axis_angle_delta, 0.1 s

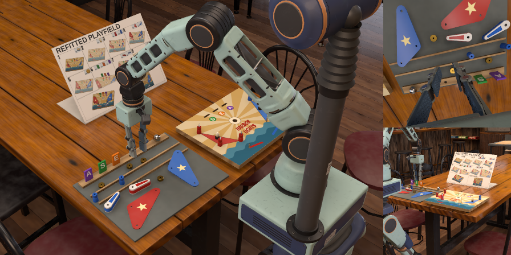R 536 134 114, 0 -1 -100, 0 100 -1, 30. Base. Camera -446 907 1154, 55 -57 -61, -72 -69 0

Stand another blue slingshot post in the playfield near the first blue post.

position: 0.2 4.7 -1.2; rotation: 0.77 -0.64 -0.03 0.5
base: 0.0 0.0 0.0
